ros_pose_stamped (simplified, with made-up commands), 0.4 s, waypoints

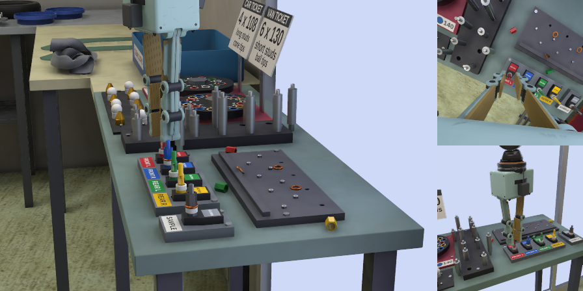R 769 -393 880, 0 -1 -100, -94 -34 0, 27. Camera -410 -229 1208, 93 -20 -29, -21 -98 0
pose: {position: {x: 0.7694, y: -0.3932, z: 0.8804}, orientation: {x: 0.818, y: -0.576, z: 0.003, w: 0.004}}
gripper: {position: 0.0272}

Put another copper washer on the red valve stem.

pose: {position: {x: 0.7530, y: -0.4352, z: 0.9229}, orientation: {x: 0.764, y: -0.638, z: 0.031, w: 0.092}}
gripper: {position: 0.0312}
